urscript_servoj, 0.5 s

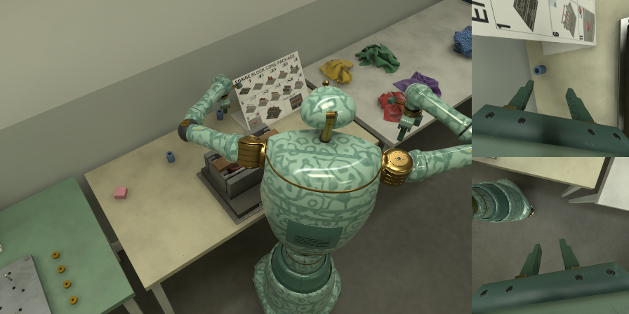R joints 103 77 -79 130 148 -129 32, 346 -328 1107, 1 -1 -100, 93 -36 1, 36. L joints 63 65 -54 91 90 -91 -19, 557 457 990, 39 10 -92, -85 -35 -40, 64. Torso joints 350. Base. Camera -804 97 2221, 64 15 -76, 18 -98 -4
servoj([1.7965, 1.3352, -1.3732, 2.2622, 2.5865, -2.2474, 0.5589]) # right
rq_move(172) # right
servoj([1.1034, 1.1340, -0.9419, 1.5918, 1.5690, -1.5905, -0.3294]) # left
rq_move(107) # left
set_torso([0.350])
set_base([0.000, 0.000, 0.0000])

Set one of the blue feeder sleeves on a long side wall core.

servoj([1.0795, 1.0238, -0.8985, 1.3740, 1.4025, -1.4096, 0.1887]) # left
set_base([0.000, 0.000, 0.0003])
